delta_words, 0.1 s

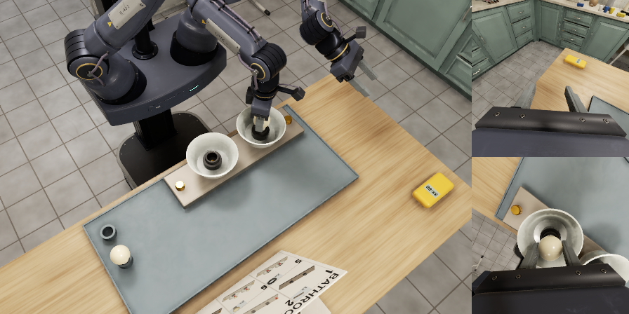R 82 876 646, 0 100 0, -22 0 -97, 45. L 388 828 740, 74 56 -37, -44 0 -90, 60. Base. Camera 1006, 1 86 51, 100 -1 0

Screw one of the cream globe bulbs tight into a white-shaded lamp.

R near 1 cw 1 close 6 L right 0 B500500500
